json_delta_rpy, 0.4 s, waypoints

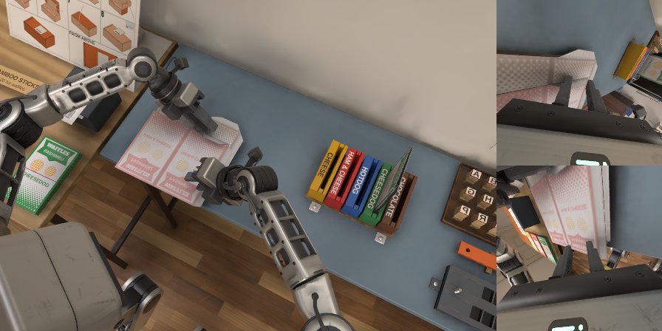R 442 82 67, -16 68 -71, 17 -69 -70, 27. L 567 161 56, 16 -65 -74, 18 -72 67, 27. Base. Camera 254 -224 906, 32 26 -91, 63 -77 0

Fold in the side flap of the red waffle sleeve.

{"right": {"position": {"x": -17.6, "y": -33.8, "z": -5.0}, "rotation": {"roll": 1.8, "pitch": 0.7, "yaw": -0.1}}, "left": {"position": {"x": -50.0, "y": -2.1, "z": 10.0}, "rotation": {"roll": 0.0, "pitch": 0.1, "yaw": -0.2}, "grip": 0.12}, "base": {"forward": 0.2, "left": -0.1, "turn_left": 0.0}}
